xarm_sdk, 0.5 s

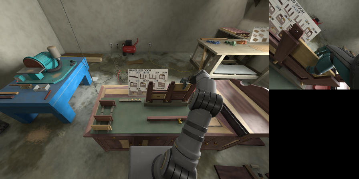R 597 -242 266, 0 0 -100, 100 0 0, 30, tips 13 18 104, 20 60 105, 5 61 105. Base. Head 0 45. Camera 21 158 806, 71 0 -71, 0 -100 0
arm.set_servo_cartesian([597.3, -241.7, 265.8, -179.9, 0.0, 90.2])
arm.set_gripper_position(316)
arm.move_thumb(13.0, 17.8, 104.2)
arm.move_index(19.8, 60.0, 104.8)
arm.move_middle(5.0, 60.7, 105.0)
base.move(0.0, 0.0, 0.0)
head.move(0.1, 45.0)

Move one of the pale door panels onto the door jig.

arm.set_servo_cartesian([597.2, -240.7, 261.5, -180.0, 0.0, 90.2])
arm.set_gripper_position(318)
arm.move_thumb(13.2, 17.6, 104.2)
arm.move_index(19.8, 60.1, 104.8)
arm.move_middle(5.1, 59.9, 105.1)
base.move(0.1, 0.0, 0.0)
